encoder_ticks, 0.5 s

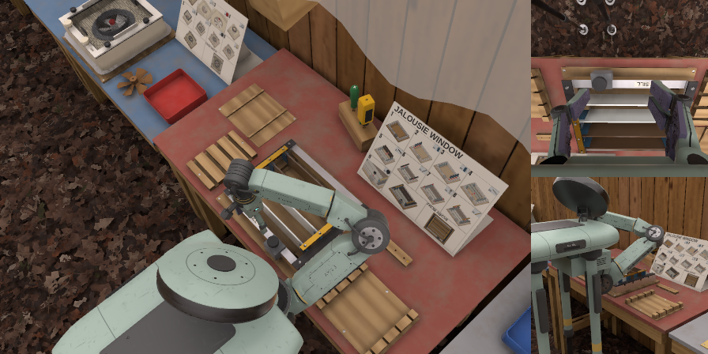R joints 18 118 -49 126 -43 101 -57, 358 234 192, -1 0 -100, -1 100 0, 89. Torso joints 586. Base. Camera 86 -420 1520, 25 47 -85, 77 -63 -12
2253,3386,1486,3476,1559,3203,1394,89,586,0,0,2048

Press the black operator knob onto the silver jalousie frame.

2221,3387,1485,3458,1554,3213,1413,100,586,0,0,2048
